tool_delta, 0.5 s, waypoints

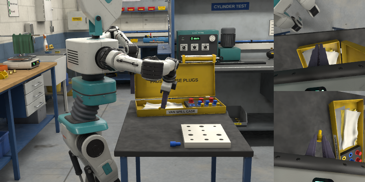R 132 471 1723, -12 91 41, 29 -36 89, 18. L -37 451 1966, 0 100 0, 1 0 100, 3. Base. Camera 576, -1 22 98, 100 3 0

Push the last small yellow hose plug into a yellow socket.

R442587511500467441482 L500500500500500500504 B500500500
